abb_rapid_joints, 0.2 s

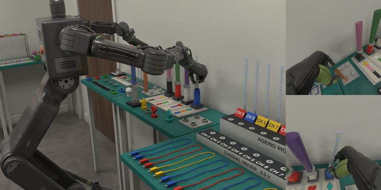R joints 71 39 -82 87 46 -50 86, 628 -130 897, 13 45 -89, 96 -29 -1, 6, tips 15 32 124, 15 61 125, 7 45 63, -11 43 56, -22 42 51. L joints 86 67 -92 111 63 -53 59, 515 270 944, 1 -21 -98, -100 -5 0, 21, tips 15 -21 125, 16 -71 126, 6 -43 75, -10 -40 66, -21 -39 60. Torso joints 412. Base. Camera -183 -1518 1352, 34 89 -31, 93 -37 -6
T_ROB_R: MoveAbsJ [71.3,39.1,-81.5,87.4,45.8,-50.1,86.2], vmax, fine, tool0;
T_ROB_R: g_MoveTo 6.1;
T_ROB_R: Set_thumb [14.8,31.9,124.0];
T_ROB_R: Set_index [15.5,61.0,125.1];
T_ROB_R: Set_middle [6.7,45.1,62.6];
T_ROB_R: Set_ring [-10.5,43.3,55.6];
T_ROB_R: Set_little [-22.2,42.1,51.1];
T_ROB_L: MoveAbsJ [86.3,67.4,-92.5,110.6,62.8,-53.0,59.4], vmax, fine, tool0;
T_ROB_L: g_MoveTo 21.0;
T_ROB_L: Set_thumb [14.9,-21.4,124.6];
T_ROB_L: Set_index [15.6,-71.3,125.8];
T_ROB_L: Set_middle [6.0,-43.4,74.8];
T_ROB_L: Set_ring [-10.2,-40.4,65.7];
T_ROB_L: Set_little [-21.3,-38.9,59.6];
Set_torso [412.4];
Set_base [0.0,0.0,0.0];

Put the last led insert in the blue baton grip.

T_ROB_R: MoveAbsJ [71.2,38.9,-81.5,87.2,45.4,-50.0,86.5], vmax, fine, tool0;
T_ROB_R: g_MoveTo 0.0;
T_ROB_R: Set_thumb [16.2,45.6,120.1];
T_ROB_R: Set_index [17.5,47.3,121.0];
T_ROB_R: Set_middle [6.7,45.1,62.5];
T_ROB_R: Set_ring [-10.3,42.8,55.7];
T_ROB_R: Set_little [-21.8,42.1,51.2];
T_ROB_L: MoveAbsJ [86.3,67.4,-92.5,110.6,62.9,-53.0,59.3], vmax, fine, tool0;
T_ROB_L: Set_thumb [15.0,-21.3,124.6];
T_ROB_L: Set_index [15.4,-71.5,125.8];
T_ROB_L: Set_middle [5.9,-43.3,74.9];
T_ROB_L: Set_ring [-10.4,-40.4,66.0];
T_ROB_L: Set_little [-21.0,-38.9,59.7];
Set_base [0.0,-0.1,0.0];
